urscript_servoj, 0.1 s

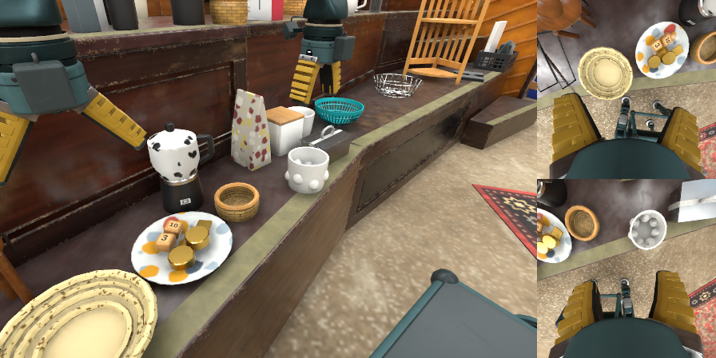R joints -8 61 -20 97 -8 22 -2, 560 -189 265, 1 -1 -100, 13 -99 1, 67. L joints -5 57 -20 103 -10 19 3, 532 221 271, 0 0 -100, 0 -100 0, 87. Torso joints 13. Camera 198 229 422, 64 -54 -54, -63 -77 2
servoj([-0.1411, 1.0681, -0.3475, 1.6956, -0.1414, 0.3874, -0.0285]) # right
rq_move(59) # right
servoj([-0.0846, 0.9994, -0.3478, 1.7986, -0.1733, 0.3391, 0.0592]) # left
rq_move(1) # left
set_torso([0.013])

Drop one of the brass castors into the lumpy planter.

servoj([-0.1961, 1.1462, -0.3281, 1.6606, -0.1888, 0.3644, -0.0646]) # right
rq_move(97) # right
servoj([-0.0853, 0.9988, -0.3483, 1.7998, -0.1732, 0.3385, 0.0596]) # left
